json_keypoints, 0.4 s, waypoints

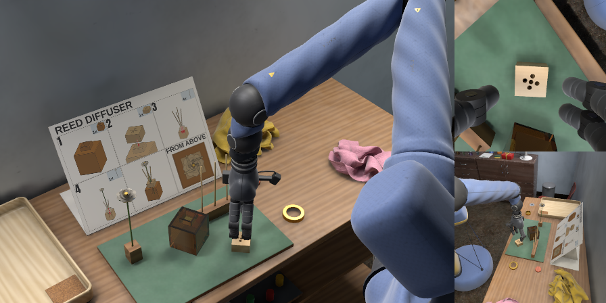R 441 -523 105, 1 0 -100, -13 99 0, 64, tips 0 -44 177, 15 42 178, -15 42 178. Base. Camera 203 582 1263, 19 -75 -64, -97 -24 0
{"arm": {"points": [440.0, -522.8, 225.1, 446.1, -564.2, 105.1, 435.6, -481.1, 105.1], "thumb": [0.0, -44.0, 176.6], "index": [15.2, 42.2, 178.0], "middle": [-15.2, 42.2, 178.0]}, "base": [0.0, 0.0, 0.000]}

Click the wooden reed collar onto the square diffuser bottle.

{"arm": {"points": [443.5, -520.6, 158.1, 449.6, -563.1, 38.4, 438.4, -479.6, 37.9], "index": [15.2, 42.5, 178.1], "middle": [-15.2, 42.5, 178.1]}, "base": [0.1, 0.0, 0.000]}
